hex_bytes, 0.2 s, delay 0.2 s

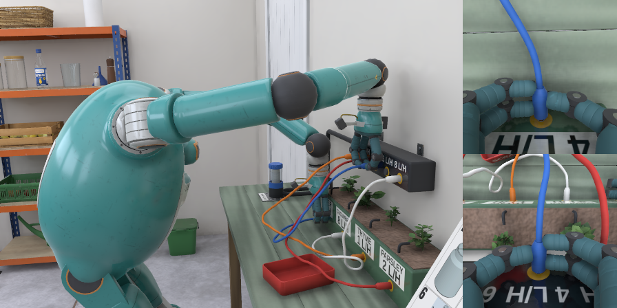R 325 269 1056, -3 100 -1, -16 0 99, 6, tips 0 -13 129, 12 10 130, -12 10 130. L 248 478 1256, 1 100 -2, -3 2 100, 6, tips 0 13 128, 12 -11 129, -12 -11 129. Base. Camera 497, -1 20 98, 100 3 0

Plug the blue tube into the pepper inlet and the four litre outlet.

7E07FD7FD800800800FFF8008008008008008008008008007BC814805800800800FFF800800800800800800800800800800800800
